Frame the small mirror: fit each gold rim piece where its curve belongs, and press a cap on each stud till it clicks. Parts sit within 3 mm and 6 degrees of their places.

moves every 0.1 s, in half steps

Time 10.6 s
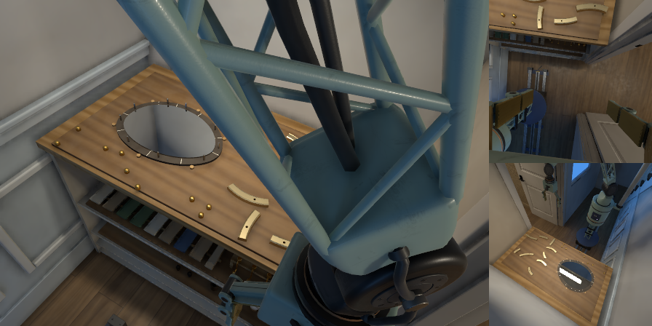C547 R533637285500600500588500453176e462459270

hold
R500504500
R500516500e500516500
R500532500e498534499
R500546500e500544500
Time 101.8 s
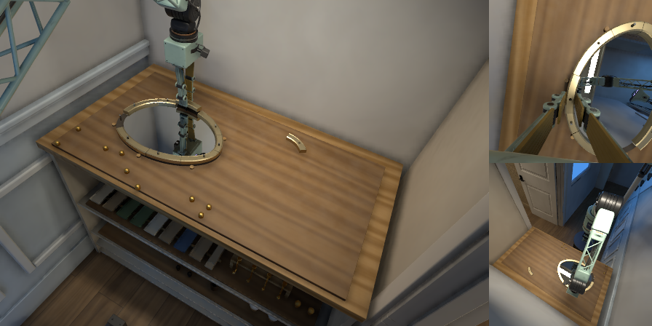C547 R466688504500600500459500409025e433540411

R500508500
R500508500
R500508500
R500510500
R500510500
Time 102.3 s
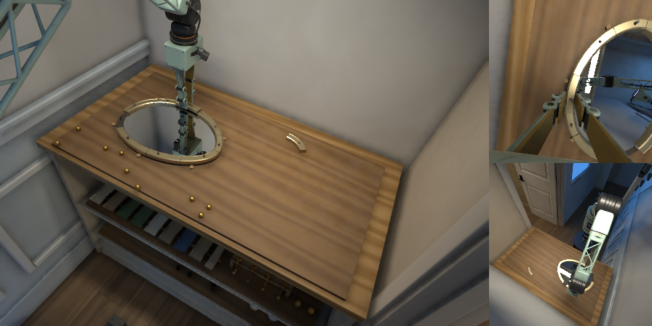C547 R466690504500600500459500409025e433541412

R500510500
R500510500
R500508500
R500506500
R500502500
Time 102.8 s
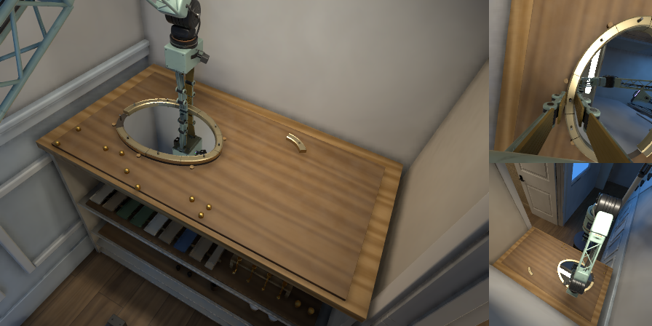C547 R466693504500600500459500409025e433542412

hold
hold
R500502500500500500510
hold
hold
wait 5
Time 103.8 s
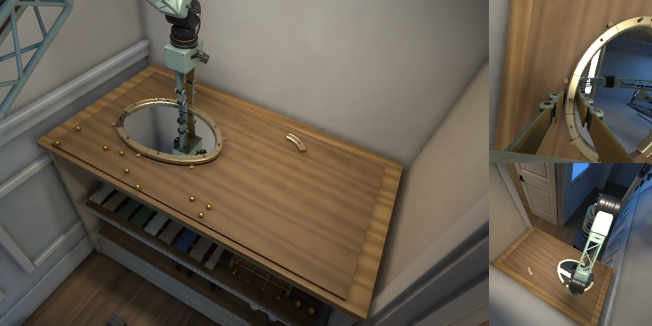C547 R466693504500600500459500409036e433542412

R500490500500500500505
R503476500
R521458494500504500500
R544450484500508500500
R571460473500512500500
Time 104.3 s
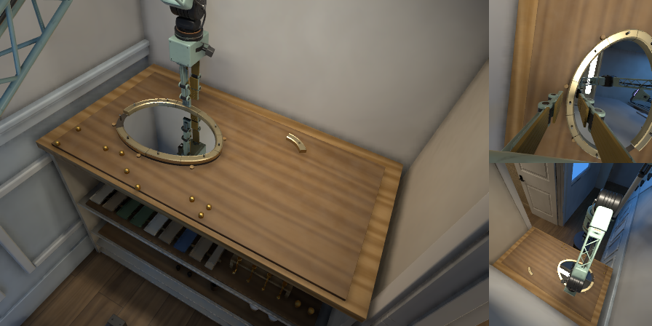C547 R472684502500600500456500410041e435538409

R591480468499516502500
R600494466499518502500
R602498464500518500500
R599498464500516500500
R599502464498516499500
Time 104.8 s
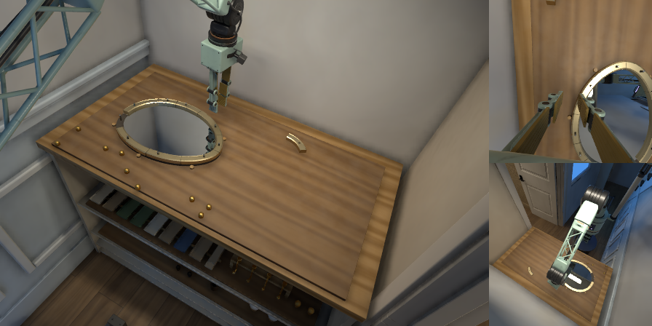C547 R496682494499600500443499418041e451538403

R599502464500518497500
R599500465500518497500
R599498464500518497500
R600502466500518497500
R599502464500518497500
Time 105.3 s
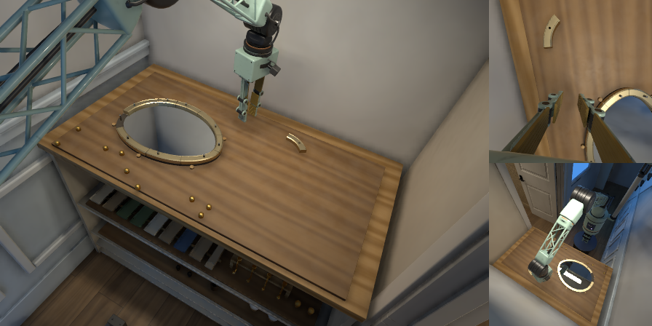C547 R526682483499600500429499430041e466544397

R599502464500518497500
R599500464501518498500
R599500464501518498500
R600502466500516497500
R598504466500516497500
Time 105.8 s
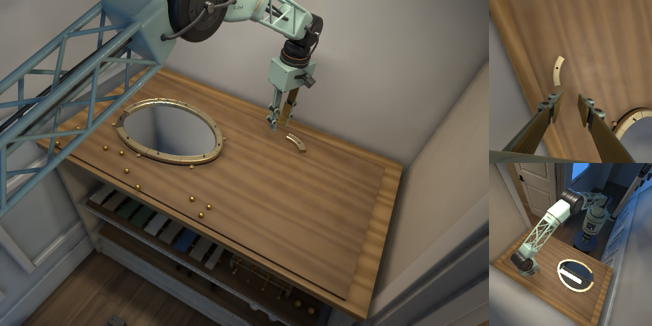C547 R551682474499600500419499441041e482553390

R592508467500516497500
R584514470500514497500
R566520476500512497500
R547526484500510497500
R526524493
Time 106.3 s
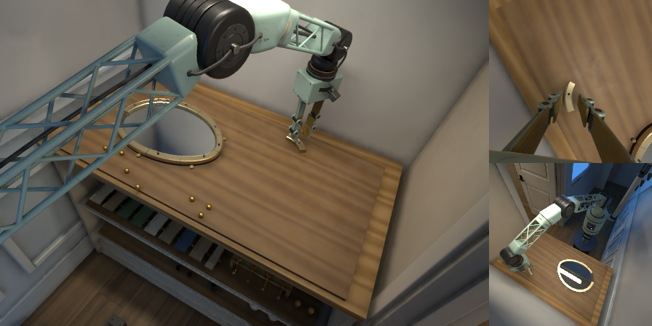C547 R571686467499600499412499452041e493566387

R511518499
R502510501
R500502500
hold
hold
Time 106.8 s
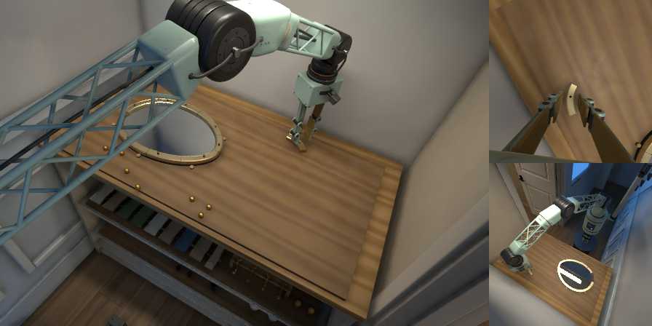C547 R573689466500600500412500453041e494567387

R499508502
R499516502
R500524500
R498524499
R500520500
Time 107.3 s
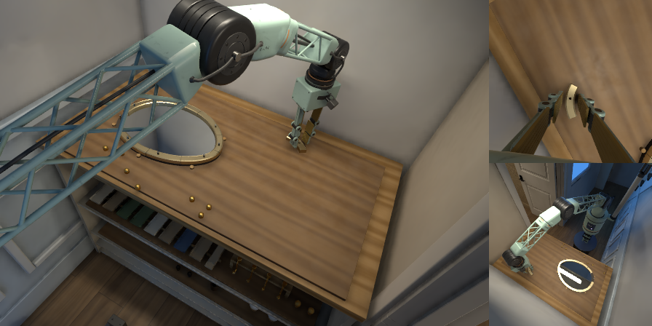C547 R572694466500600499412499453041e494570387

R500514500
hold
R500502500
hold
R500500500500500500475
hold
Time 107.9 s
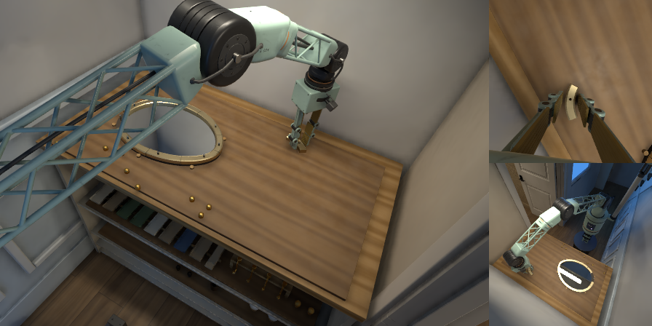C547 R572695466500600499412500452041e495570387

hold
hold
hold
hold
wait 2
R500488500
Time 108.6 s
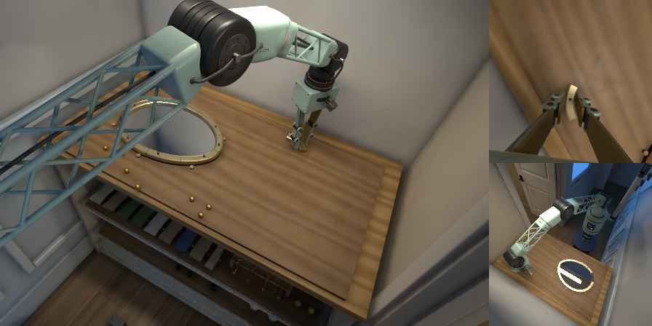C547 R572695466500600500412500453026e495570387

R497472500
R483448502500494500500
R468434505500486500500
R445444504500474500500
R427468505499466502500
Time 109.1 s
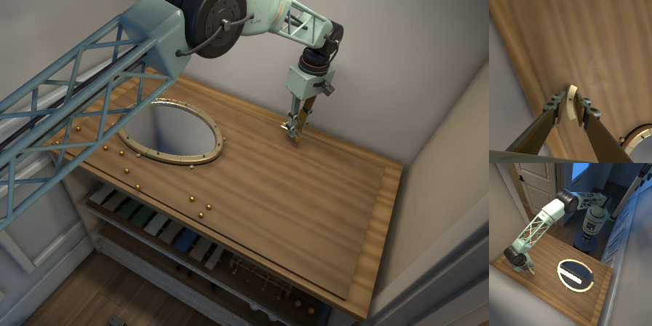C547 R563682467501600501420501440026e489557386

R418486505499464502500
R417492507497464503500
R420498507497462503500
R420502507497462503500
R417498507499464502500
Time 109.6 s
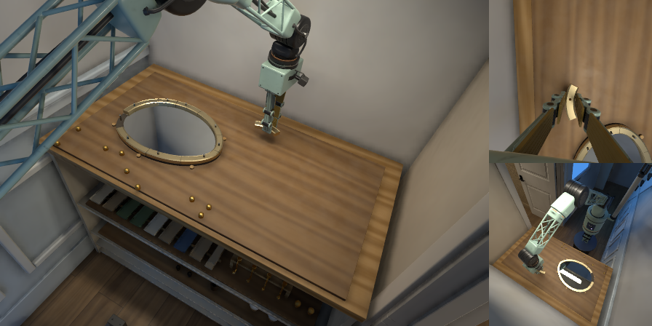C547 R543681469501600500443501418026e476541388

R417498507499464502500
R417498507497462503500
R418500505497462503500
R420498507500464503500
R418500508500464503500
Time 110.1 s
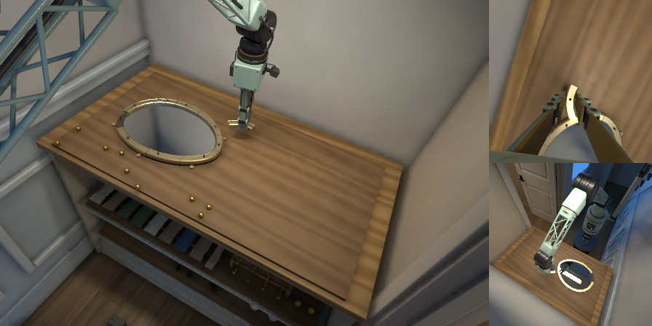C547 R520681470501600500475500403026e464531389

R418498508499462502500
R417500507497462503500
R418498505497464503500
R418498505500464503500
R418500505500464503500
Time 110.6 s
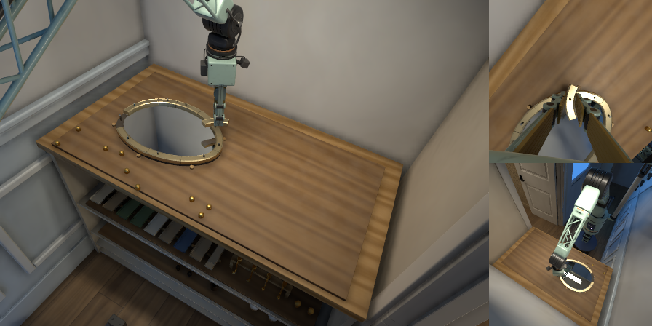C547 R496681472501600500514500401026e451523391

R417500507499462502500
R418500508499462502500
R420500507499464502500
R420500507497464503500
R418498505497462503500
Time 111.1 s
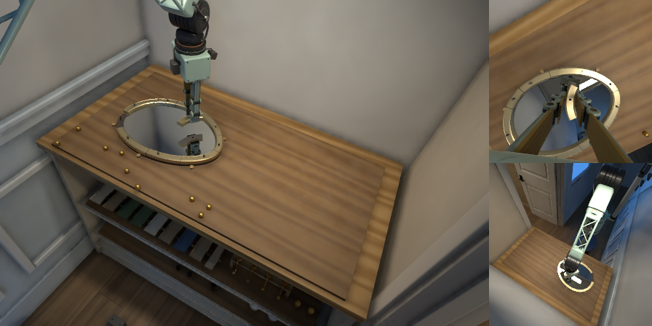C547 R473681474501600500548499412026e438518394

R417500507500462503500
R420498507500464503500
R420500507499464502500
R417500507499464502500
R417500507500464503500
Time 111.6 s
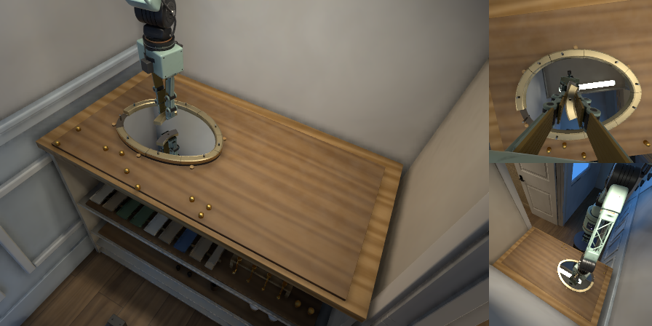C547 R453681476501600500573499432026e425514395

R420498507500462503500
R418500505500462503500
R418500505499464502500
R418500508499464502500
R418500508499464502500
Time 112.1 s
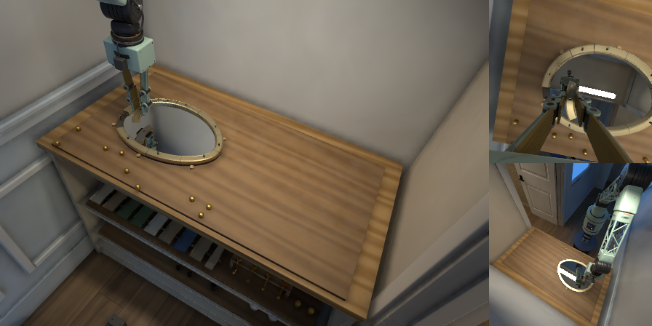C547 R430681478501600500593499462026e412512397

R422504506500464503500
R428506506500468503500
R441510506500474503500
R453514503500478503500
R473516501500486503500
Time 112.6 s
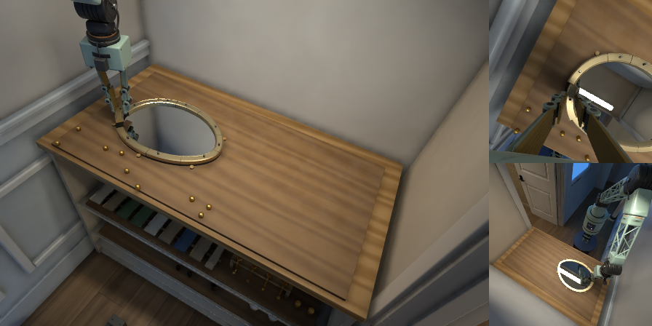C547 R412683479501600500600499491026e401512399

R487516500
hold
R499502502500500500500
hold
hold
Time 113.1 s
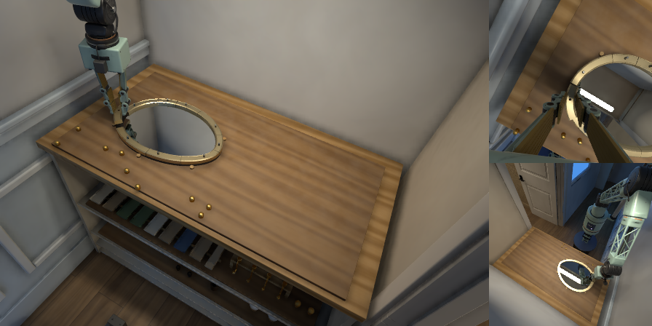C547 R411685480500600500600500492026e401513400

R500502500
R500504500
R500508500
R500510500
R500510500
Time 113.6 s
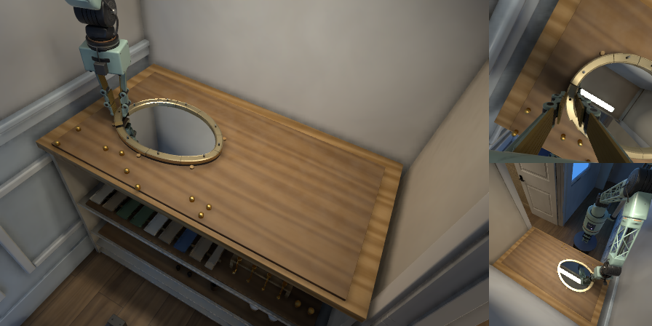C547 R411687480500600500600500492026e401514401

R500510500
R500510500
R500510500
R500510500
R500510500
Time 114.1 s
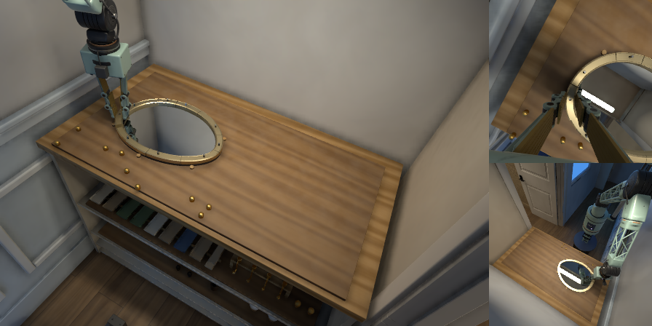C547 R411690480500600500600500492026e401516402

R500510500
R500510500
R500510500
R500510500
R500508500
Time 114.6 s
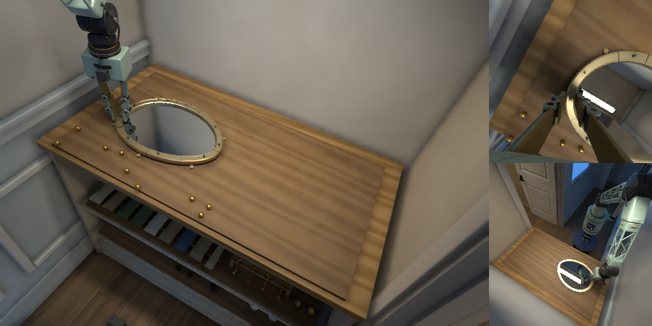C547 R411693480500600500600500492026e401518404

R500504500
hold
R500502500
hold
R500502500500500500510
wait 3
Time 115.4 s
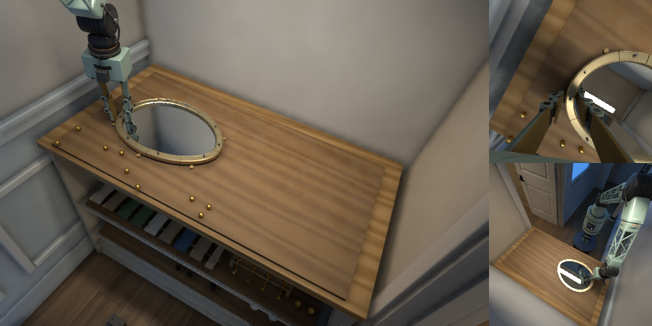C547 R411693480501600500600499492036e401518404

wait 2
R500490500500500500495
R498478499
R488458496500504500500
R473450488500510500500
R448456475500520500500
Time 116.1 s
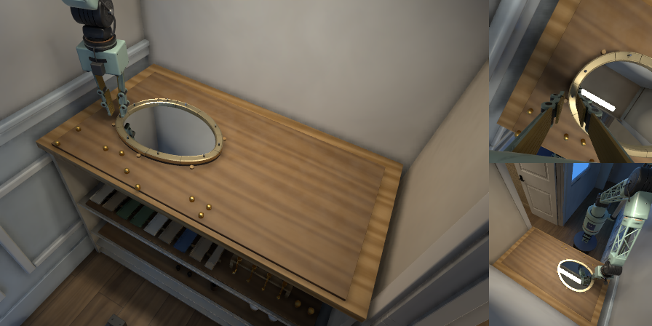C547 R408685479501600501599500488031e399513400

R425472465499528502500
R414488460499532502500
R414498460497534500500
R420508465497530500500
R430516469499526502500
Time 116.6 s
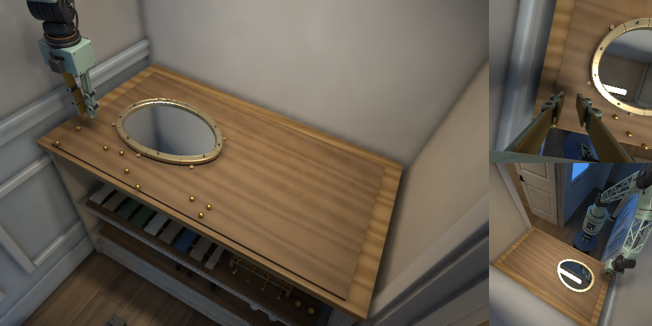C547 R386682468501600500592499461031e385505394

R449526477499520502500
R467530483497512503500
R485528493497506503500
R497518497
R500508500
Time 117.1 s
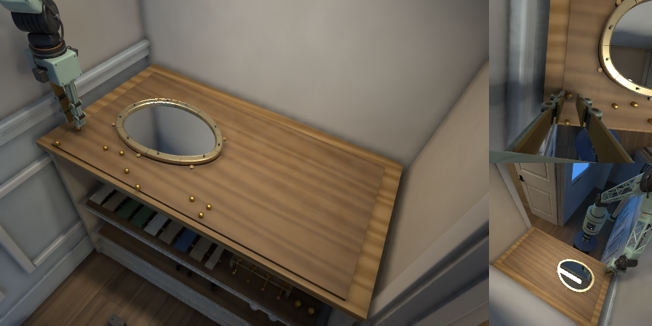C547 R378688465501600500587499451031e380508396

hold
hold
R500508500
R500518500
R499528502
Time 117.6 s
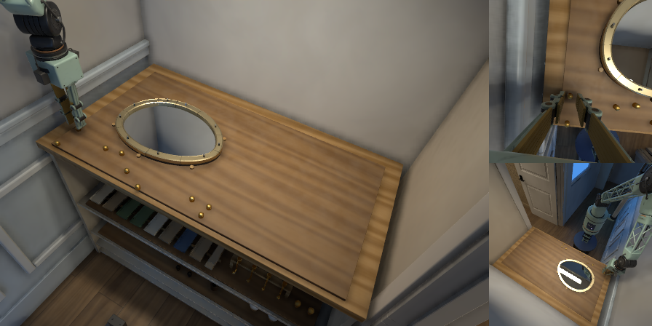C547 R378691465500600499587499451031e381509397

R499530502
R499524502
R499516502
hold
hold
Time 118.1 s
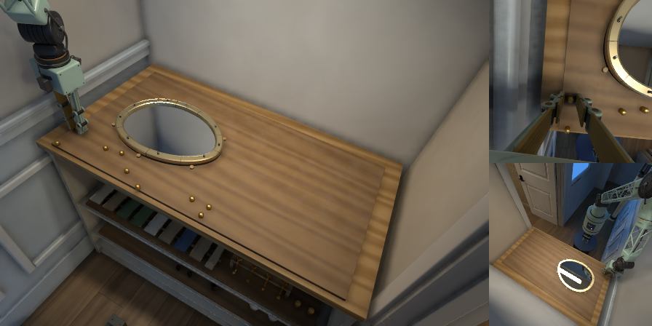C547 R378696465500600499587499451031e380513401

hold
R500500500502500501477
hold
R500500500500500500500
R500500500
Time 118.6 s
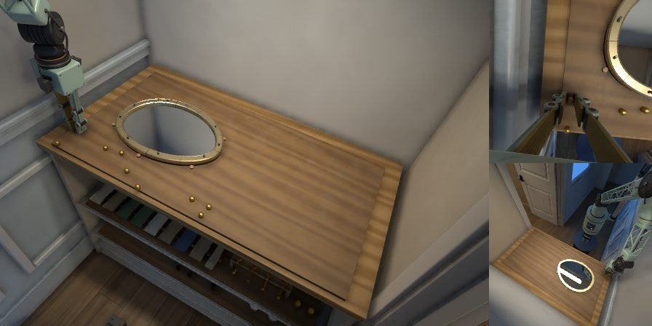C547 R378696465500600500587500451016e381513400

hold
hold
hold
hold
R500488500
R502474501
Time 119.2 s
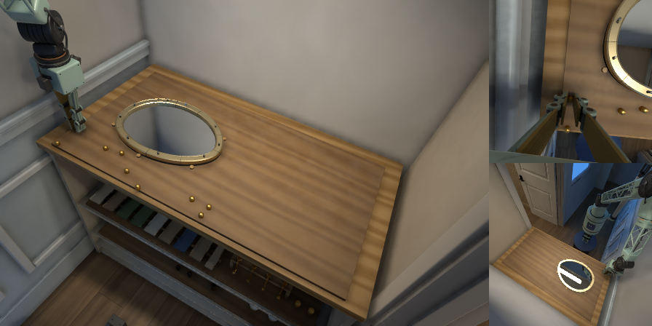C547 R378694465500600500587500451015e381512400

R508452506
R519438515
R545446534
R568466556
R582486564
